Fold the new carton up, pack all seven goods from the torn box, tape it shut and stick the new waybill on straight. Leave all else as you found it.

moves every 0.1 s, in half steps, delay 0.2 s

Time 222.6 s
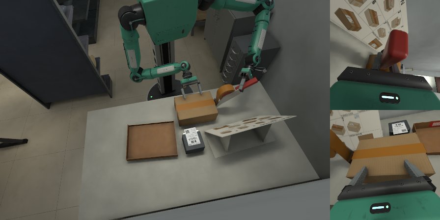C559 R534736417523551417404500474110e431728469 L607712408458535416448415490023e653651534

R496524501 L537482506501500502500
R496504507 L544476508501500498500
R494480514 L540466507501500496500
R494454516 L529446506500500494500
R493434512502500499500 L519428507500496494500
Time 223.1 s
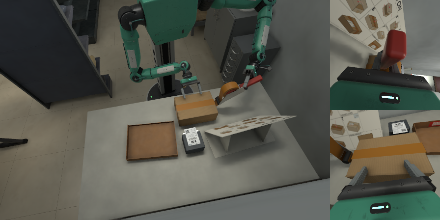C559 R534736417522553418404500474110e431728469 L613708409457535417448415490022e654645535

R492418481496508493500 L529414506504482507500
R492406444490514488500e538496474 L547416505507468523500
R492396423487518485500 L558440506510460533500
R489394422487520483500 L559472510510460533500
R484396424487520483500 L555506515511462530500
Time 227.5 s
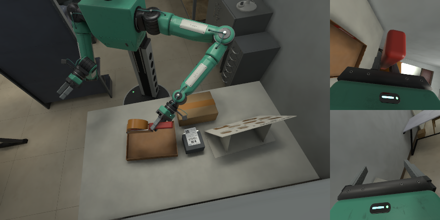C559 R347663377437521425438544565110e342718469 L468693336433540437464409481022e564634432

hold
hold
hold
hold
hold
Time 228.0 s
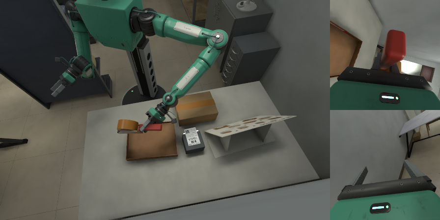C559 R339663380434521428440544567110e337718472 L459693335431539439464409482022e557634428

hold
hold
hold
hold
L495494504501498504500
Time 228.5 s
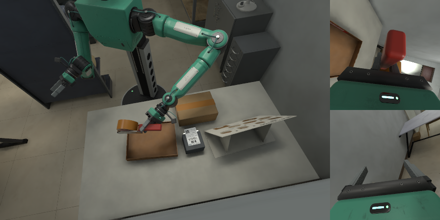C559 R338663380434521428440544567110e336718472 L458693335431539440463409483022e557634428

L484492503505488509500
L473486502509476516500
L465482500513472521500
L450486500514468527500e477522465
L429494500517462535500e464536448
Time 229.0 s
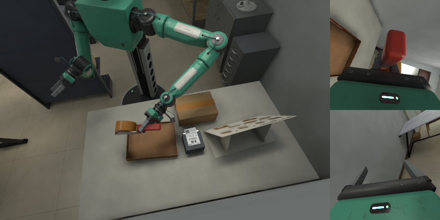C559 R339663380434521428440544567110e336718472 L456693334435538435470408476022e557637427

L411500501518458540500e447554434
L406512505519458544500e433570430
L403516504519460544500e421578430
L402522506520460546500
L404528506519460544500
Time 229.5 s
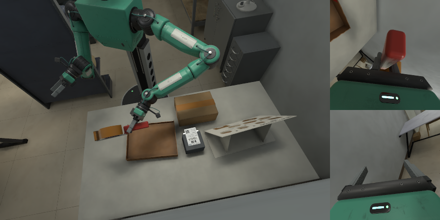C559 R338663380434521428440544567110e336718472 L438694334451532419510410458022e546648414

L404534506519460544500
L406538505519460544500
L410542506519460544500
L414546507519460542500e378582482
L417548508520460540500
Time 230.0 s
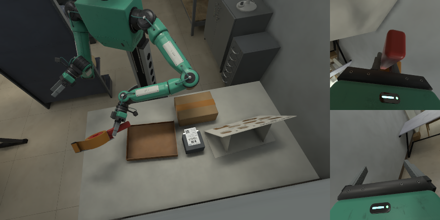C559 R338663380434521428440544567110e337718472 L414703334472533410560433457022e520672400

L421550507522460539500
L425554508522458537500
L432560510523454535500
L438560510522454533500e382546523
L445564510524454531500e388534525
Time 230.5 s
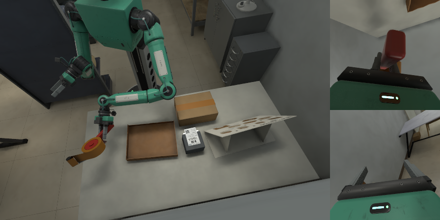C559 R338663380434521428440544567110e337718472 L393717334494546412592469477022e488692399

L451568510523452529500e390528529
L461570509524452526500
L467572510525452522500
L480576510519464515500
L490580507508484506500
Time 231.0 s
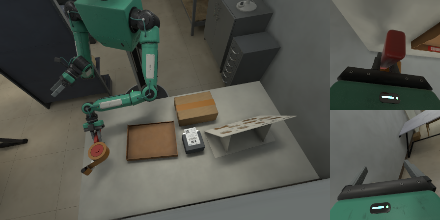C559 R338663380434521428440544567110e337718472 L380736336515567428598496517022e459702406

L501574504
L502558501e486504508
L502546501e487502504
L500536500496500499538e485500505
L501524502497500497500e487500504
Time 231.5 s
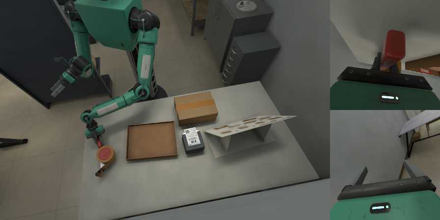C559 R338663380434521428440544567110e337718472 L378756337522576438594501534022e449705412

hold
hold
hold
hold
hold
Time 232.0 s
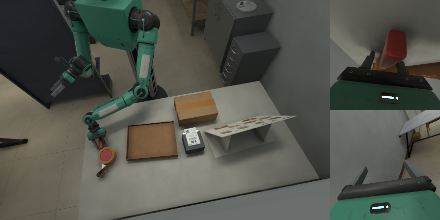C559 R338663380434521428440544567110e337718472 L377762337523575437594500533060e447705413

hold
hold
L503498503
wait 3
L499462502
L499426504
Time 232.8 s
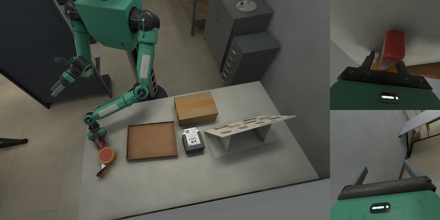C559 R338663380434521428440544567110e337718472 L378762337523574437594500533060e447705413

L499408504
L500408500
L495402470497496503500e492466467
L490398438493492506500e479452456
L490394424492488509500e470444455
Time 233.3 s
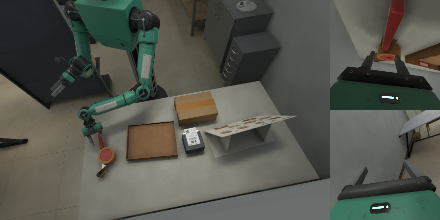C559 R338663380434521428440544567110e337718472 L377743337522575437594500533060e450704410

L490392424493488511500
L492390425493490512500
L492388425493490512500
L491388426494490514500
L491388426492490515500e466424464
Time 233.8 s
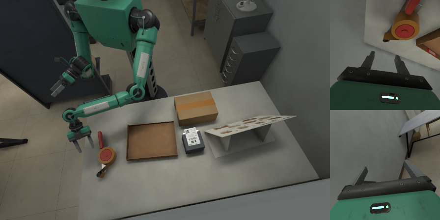C559 R338663380434521428440544567110e337718472 L375716317522573435590511542060e444690399

L493390427492490517500e469422465
L494388429493490519500e466418468
L494388431494490521500e465416475
L496392437492490521500e467418479
L497430463494494514500e479444485
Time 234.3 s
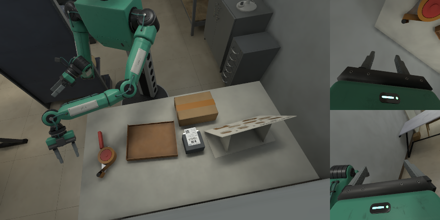C559 R338663380434521428440544567110e337718472 L373688297517572433583526549060e435671390

L499472488e488476495
hold
hold
hold
hold
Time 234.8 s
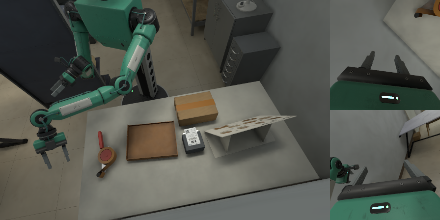C559 R338663380434521428440544567110e337718472 L372676290514571431579534552060e431660387

B500502503
B499508511
B497517523
B494527536
B492536548
B491543558
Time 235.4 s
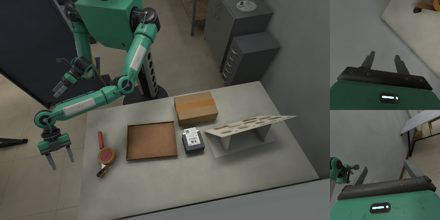C559 R344663377437522425438545565110e341718469 L381676288517571431577534554060e439661387

B489548566
B487554573
L502496506 B487556577
B486558580
B486559581
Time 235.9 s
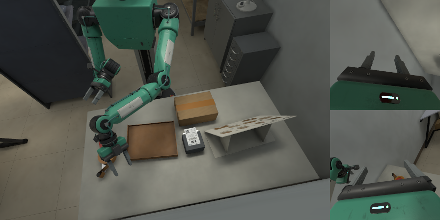C559 R399663363454522414426544550110e376718452 L454677284531571437564534569060e489661393

B486558578
B488553573
B489548567
B490542559
B492536549
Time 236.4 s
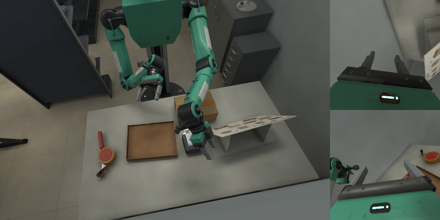C559 R474663363480521404415544528110e425718442 L548677302547571448542534584060e550661417

B494528538
B496519525
B498508512
hold
hold
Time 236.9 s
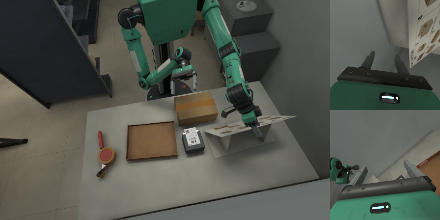C559 R515663373496521402411544513110e453718442 L598677325555571456528535590060e581661438

hold
L506498507500498500500
hold
hold
hold
